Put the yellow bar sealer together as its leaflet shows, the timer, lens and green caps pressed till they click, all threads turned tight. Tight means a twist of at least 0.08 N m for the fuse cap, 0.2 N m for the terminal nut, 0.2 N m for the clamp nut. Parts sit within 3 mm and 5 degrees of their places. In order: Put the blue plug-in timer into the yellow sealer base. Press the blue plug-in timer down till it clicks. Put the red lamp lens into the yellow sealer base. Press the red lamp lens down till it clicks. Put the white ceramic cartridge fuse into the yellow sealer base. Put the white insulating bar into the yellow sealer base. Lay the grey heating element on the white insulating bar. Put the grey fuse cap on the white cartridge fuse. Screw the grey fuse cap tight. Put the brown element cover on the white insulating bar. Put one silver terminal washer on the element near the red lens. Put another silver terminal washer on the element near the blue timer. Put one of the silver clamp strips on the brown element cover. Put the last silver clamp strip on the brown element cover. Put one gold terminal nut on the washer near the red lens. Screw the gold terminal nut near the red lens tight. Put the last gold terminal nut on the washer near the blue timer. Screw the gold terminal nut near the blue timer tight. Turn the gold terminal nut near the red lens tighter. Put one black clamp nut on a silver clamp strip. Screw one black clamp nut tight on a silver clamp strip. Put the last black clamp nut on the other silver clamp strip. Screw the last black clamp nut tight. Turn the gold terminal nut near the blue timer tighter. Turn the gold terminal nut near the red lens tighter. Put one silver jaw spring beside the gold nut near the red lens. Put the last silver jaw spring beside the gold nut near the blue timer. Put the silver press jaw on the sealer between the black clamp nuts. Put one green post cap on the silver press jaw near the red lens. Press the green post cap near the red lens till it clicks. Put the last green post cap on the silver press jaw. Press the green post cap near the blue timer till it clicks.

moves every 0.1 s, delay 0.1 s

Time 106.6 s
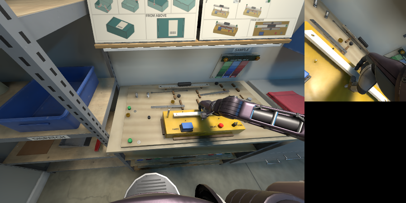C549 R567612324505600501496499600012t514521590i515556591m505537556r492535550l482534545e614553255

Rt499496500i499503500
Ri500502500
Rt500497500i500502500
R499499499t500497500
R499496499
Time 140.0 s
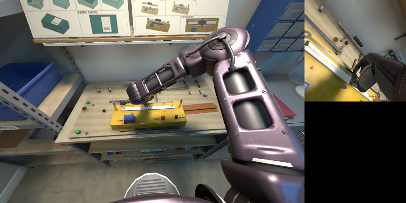C549 R495605336521598501505498600000t514531591i516544592m505536558r492534551l482534546e542526308

R501500499500502497500e489492497
R500500499501502497500e489493497
R500500499501501496500
R500500500500501497500
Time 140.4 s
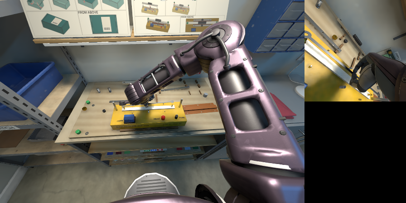C549 R496606336525597501507497600000t514531591i516544592m505536558r492534551l482534546e538523307

R501500500500501498500
hold
hold
hold
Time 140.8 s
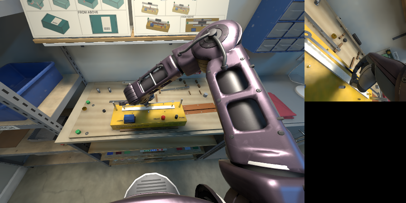C549 R496606337527596501508497600000t514531591i516544592m505536558r492534551l482534546e537523307

hold
hold
hold
R499501499
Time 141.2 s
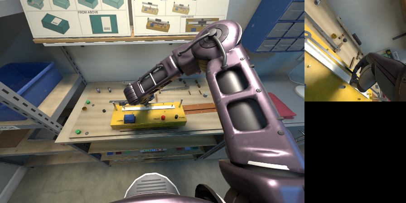C549 R496606337527596501508497600000t514531591i516544592m505536558r492534551l482534546e537523307

R499503498500499499500
R499504498
R499505498
R499504499
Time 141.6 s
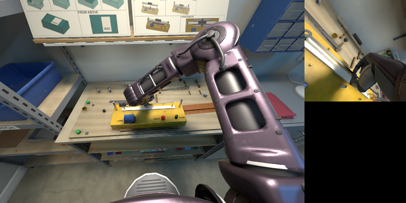C549 R496607336527596501507497600000t514531591i516544592m505536558r492534551l482534546e536524307

R500504499
hold
R499502499
R499501499
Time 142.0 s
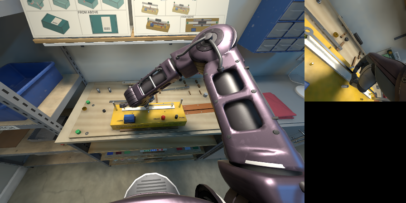C549 R496608336527596501507497600000t514531591i516544592m505536558r492534551l482534546e536525307

R499501499
hold
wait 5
R499498499500500499500
R499496499500500496500
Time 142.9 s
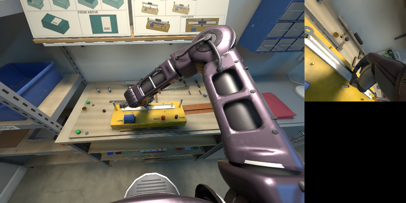C549 R496609336528596501507497600000t514531591i516544592m505536558r492534551l482534546e536525307

R499494500501500494500e487493496
R499494500501500493500e484489494
R499497499e486491495
R499500499500500498500e490495497
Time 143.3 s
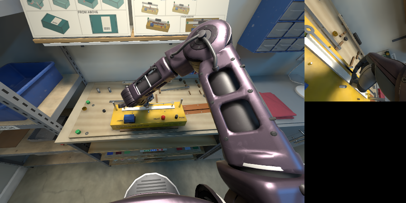C549 R496607336535594502507496600000t514531591i516544592m505536558r492534551l482534546e531522306

R499502499e495497498
hold
hold
R500500498
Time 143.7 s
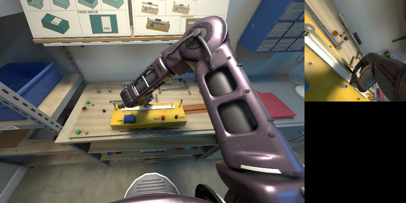C549 R496607336535594502507496600000t514531591i516544592m505536558r492534551l482534546e529522305

R500501499
R500501499
hold
R500500499
R500501499
hold
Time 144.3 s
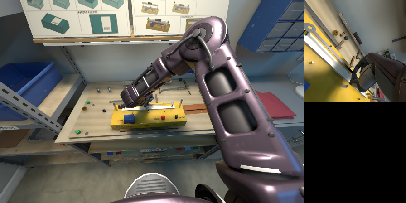C549 R496608336535594502507496600000t514531591i516544592m505536558r492534551l482534546e530522305

hold
R499500500
hold
R499501499
hold
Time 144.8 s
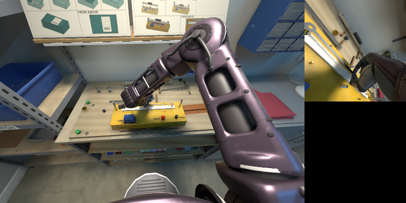C549 R496608337535594502507496600000t514531591i516544592m505536558r492534551l482534546e530522306

hold
R499500499
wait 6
R500496499
R500492499
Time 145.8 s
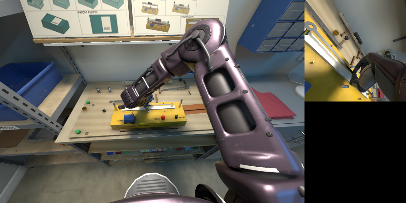C549 R496609336535594502507496600000t514531591i516544592m505536558r492534551l482534546e529522306

R499489499
R499490499
hold
hold
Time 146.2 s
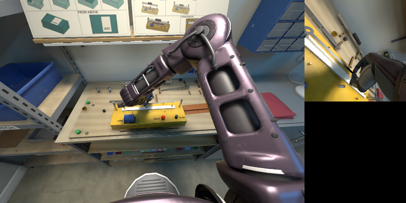C549 R496605337535594502507496600000t514531591i516544592m505536558r492534551l482534546e530520305

hold
hold
hold
hold
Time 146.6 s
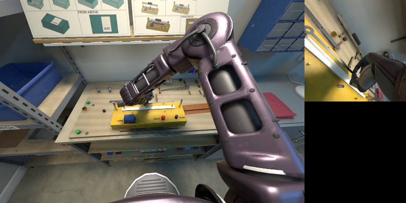C549 R496605336535594502507496600000t514531591i516544592m505536558r492534551l482534546e530520305

hold
R500500498500499500500
R501500498500499501500
R501500498500499502500
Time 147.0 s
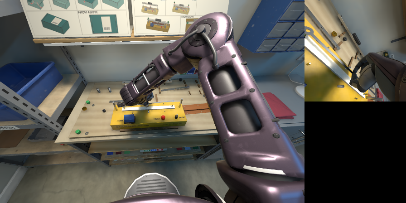C549 R496605336535594502506496600000t514531591i516544592m505536558r492534551l482534546e531520305

R501500498500499503500
hold
hold
hold
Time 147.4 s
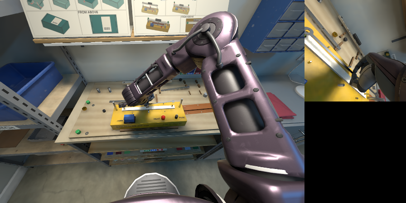C549 R497605336532595502505496600000t514531591i516544592m505536558r492534551l482534546e533520305

hold
hold
hold
hold
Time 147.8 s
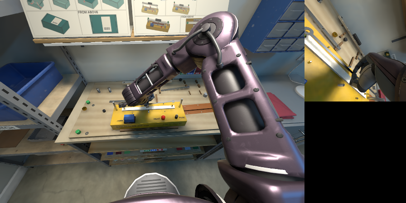C549 R497605336532595502505496600000t514531591i516544592m505536558r492534551l482534546e533520305

R500501500
R500502500500500499500
R500503500
R499503499
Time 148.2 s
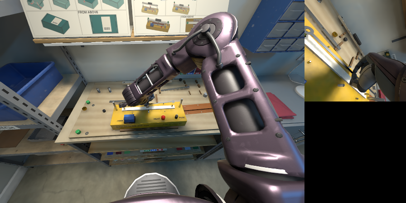C549 R497606336533594502505496600000t514531591i516544592m505536558r492534551l482534546e532521305

R499503499
R499503499
R500503499
R500504499
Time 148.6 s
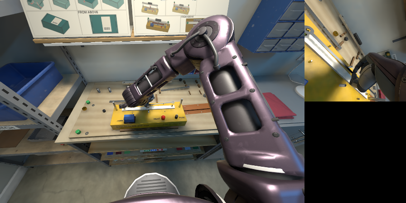C549 R497607336533594502505496600000t514531591i516544592m505536558r492534551l482534546e532522306

hold
R499501499
hold
hold
hold
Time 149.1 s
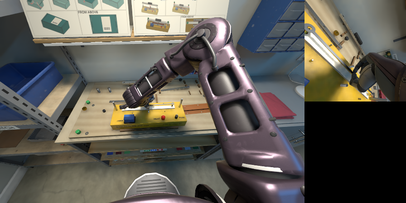C549 R497608336533594502505496600000t514531591i516544592m505536558r492534551l482534546e532522306

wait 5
R499500499500499500500
R499500498
hold
R499500498500500499500
hold
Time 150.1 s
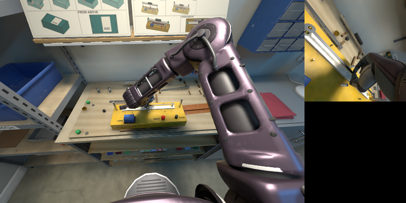C549 R497609336533594502504496600000t514531591i516544592m505536558r492534551l482534546e532522306

R499500499
hold
hold
hold
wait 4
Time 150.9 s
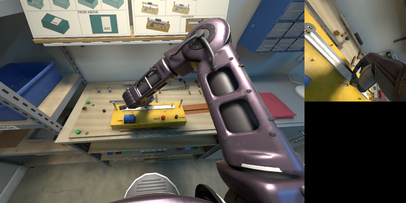C549 R497609336534594502504496600000t514531591i516544592m505536558r492534551l482534546e531522306

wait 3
R500500500
hold
R500500500500500499500
R499500499
R499501499
R499501499501500499500
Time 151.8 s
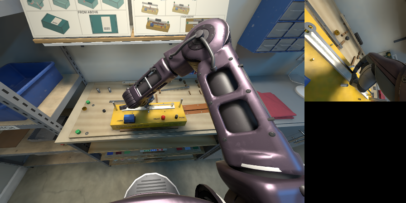C549 R497609336534594502504496600000t514531591i516544592m505536558r492534551l482534546e531523306

hold
hold
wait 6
R499500498
R499501498
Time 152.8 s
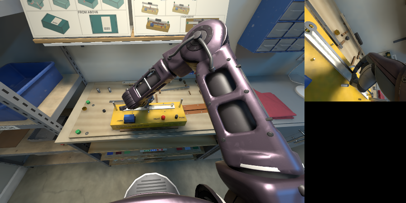C549 R497609336535594503504496600000t514531591i516544592m505536558r492534551l482534546e530523306

R499502499
hold
R500501499
R500501499
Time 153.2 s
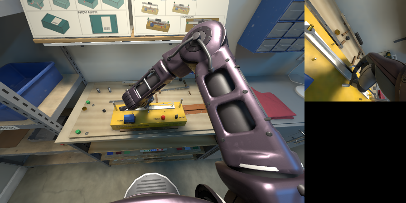C549 R497610336535594503504496600000t514531591i516544592m505536558r492534551l482534546e530523306

R500502499
hold
R500501499
hold
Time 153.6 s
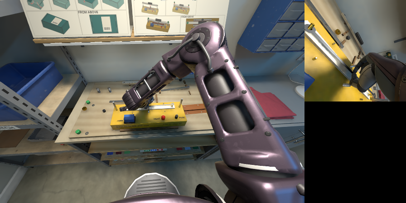C549 R497611336535594503504496600000t514531591i516544592m505536558r492534551l482534546e530524306

hold
R499500499
hold
hold
hold
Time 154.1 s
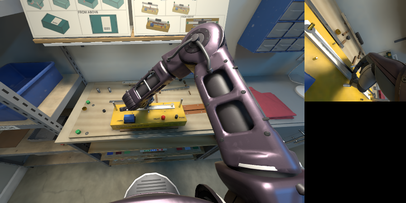C549 R497611336535594503504496600000t514531591i516544592m505536558r492534551l482534546e530524306

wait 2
R500499499500500501500
R500500499
R500500499500500502500
R500501499
R500501499500500501500
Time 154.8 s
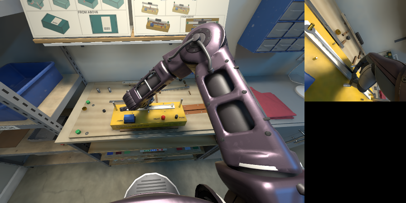C549 R497611336533594502504496600000t514531591i516544592m505536558r492534551l482534546e531524307

R499501499500500501500
R499501500
R500501499500500501500
R500501499500500501500
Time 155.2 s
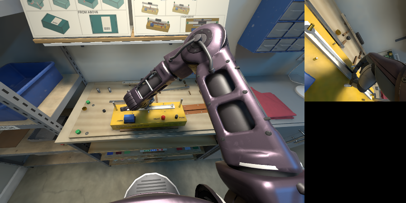C549 R497612336532595502505496600000t514531591i516544592m505536558r492534551l482534546e532525307

R500501499
R500500499
hold
hold
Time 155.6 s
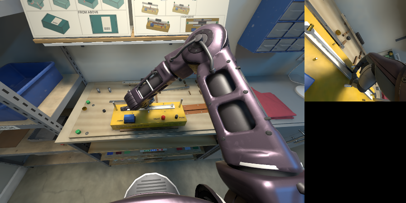C549 R497612336531595502505496600000t514531591i516544592m505536558r492534551l482534546e532525307

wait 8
R500499499
R500497499
R500496499500499500500
hold
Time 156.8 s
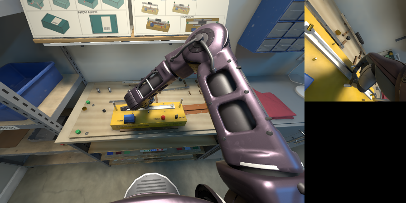C549 R497611336531595502504496600000t514531591i516544592m505536558r492534551l482534546e533524307

hold
R499499499500500501500t500502499i500498499
R499499499500500502500
R499500499500500502500
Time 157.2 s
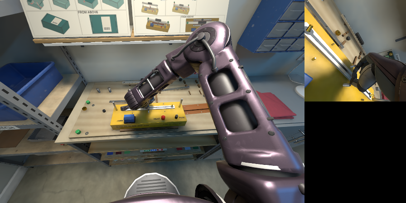C549 R497611336530595502504497600000t514533590i516543591m505536557r492534551l482534546e533524307

R500500499500500502500
R500501499500500502500
hold
hold
